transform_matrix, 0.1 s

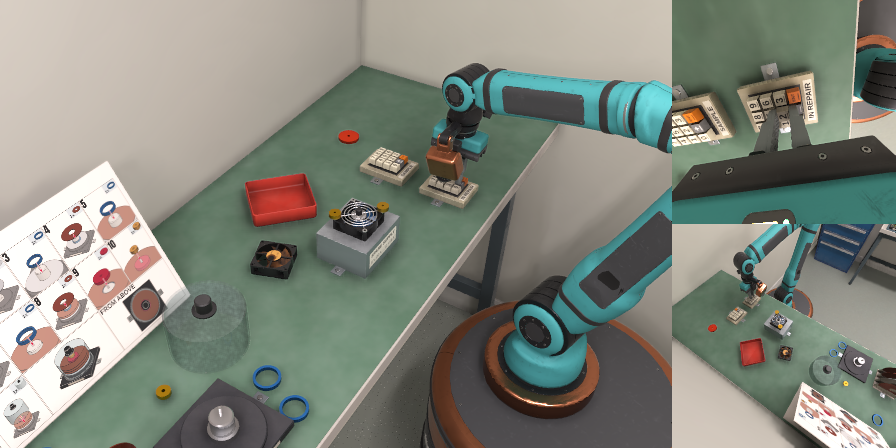R 369 -26 852, 4 1 -100, -99 -16 -4, 16. Base. Camera -305 1113 1817, 51 -57 -65, -75 -67 -1
matrix: 0.161 -0.986 0.039 0.369 -0.987 -0.161 0.008 -0.026 -0.002 -0.039 -0.999 0.852; gripper: 0.016
base: 0.000 0.000 0.000

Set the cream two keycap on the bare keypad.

matrix: 0.164 -0.986 0.040 0.369 -0.986 -0.164 0.008 -0.026 -0.002 -0.041 -0.999 0.850; gripper: 0.011
